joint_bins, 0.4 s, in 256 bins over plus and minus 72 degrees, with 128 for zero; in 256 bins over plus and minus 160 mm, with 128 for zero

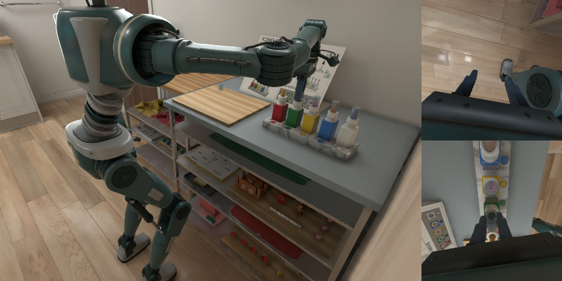R joints 89 68 -81 82 -91 98 93, 477 -457 1005, -1 0 -100, -98 -18 1, 23. L joints 26 40 -117 73 -162 28 -86, 144 290 462, -1 0 -100, -1 -100 0, 61. Torso joints 395. Base. Camera -311 -790 1309, 61 59 -53, 70 -71 1

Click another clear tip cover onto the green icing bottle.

128 128 128 128 128 128 128 89 128 128 128 128 128 128 128 142 128 128 128 128
